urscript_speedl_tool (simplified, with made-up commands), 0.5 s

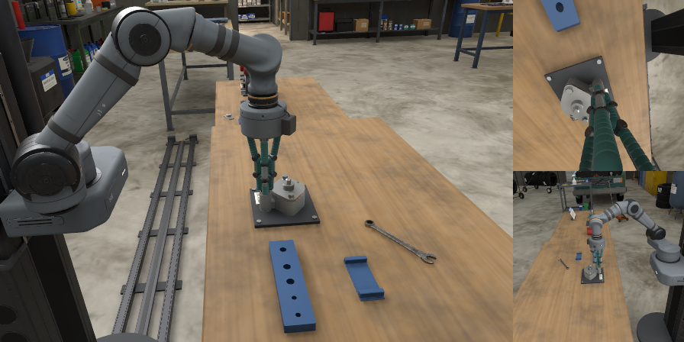R 8 451 796, 0 100 0, -87 0 -50, 12. Base. Camera 525, -1 46 89, 100 3 0

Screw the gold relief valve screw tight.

speedl(in_tool([0.000, 0.000, 0.001, -0.01, -0.01, 2.10]), a=5)
rq_move(240)
set_base([0.000, 0.000, 0.000])
